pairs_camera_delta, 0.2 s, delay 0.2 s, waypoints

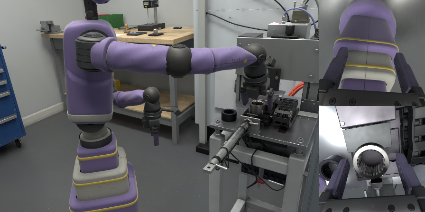R 310 -8 861, 26 75 61, 80 18 -57, 68. L -18 125 1075, 6 92 39, 18 37 -91, 68. Camera 1210, -6 -92 -38

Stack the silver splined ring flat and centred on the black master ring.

R: position x=+1 y=+1 z=+1 rotation rx=-0.2 ry=-0.6 rz=-0.4 grip=-31 | L: position x=+0 y=+0 z=+0 rotation rx=+0.0 ry=+0.0 rz=-0.1
